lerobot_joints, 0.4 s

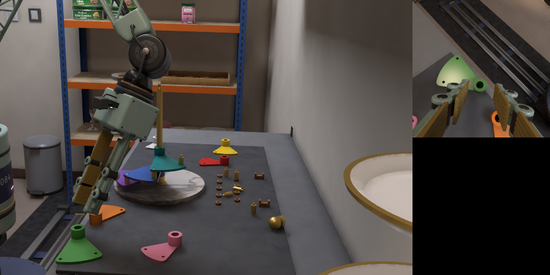R joints 31 39 102 -34 53 -48, 572 -499 879, -36 -30 -88, -65 76 1, 48. Torso joints 19. Base. Camera 853 -1413 1293, -3 96 -28, 100 4 3
{"j1.pos": 30.9, "j2.pos": 39.5, "j3.pos": 102.4, "j4.pos": -33.5, "j5.pos": 53.2, "j6.pos": -47.7, "grip.pos": 27, "t1.pos": 19.1, "forward.pos": 0.0, "left.pos": 0.0, "turn_left.pos": 0.0}

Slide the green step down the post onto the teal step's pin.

{"j1.pos": 30.9, "j2.pos": 39.9, "j3.pos": 102.8, "j4.pos": -36.1, "j5.pos": 53.4, "j6.pos": -45.7, "grip.pos": 27, "t1.pos": 19.2, "forward.pos": 0.0, "left.pos": -0.1, "turn_left.pos": 0.0}
